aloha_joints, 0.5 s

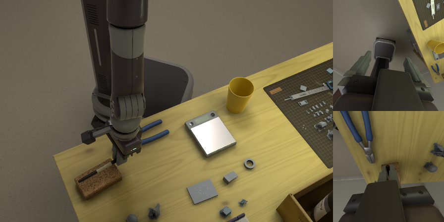R joints 74 84 4 69 -22 20 -105, 166 -652 61, -10 -11 -99, 78 -62 -1, 9. L joints -31 36 16 97 0 32 31, 413 -22 299, 0 0 -100, 0 -100 0, 94. Torso joints 850. Camera 377 -1054 941, -13 55 -83, 95 30 5
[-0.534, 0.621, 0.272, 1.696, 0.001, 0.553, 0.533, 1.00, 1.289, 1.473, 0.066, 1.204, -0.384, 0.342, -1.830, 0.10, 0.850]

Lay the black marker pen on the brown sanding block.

[-0.534, 0.621, 0.272, 1.696, 0.001, 0.553, 0.533, 1.00, 1.299, 1.517, 0.048, 1.154, -0.361, 0.361, -1.864, 0.00, 0.850]
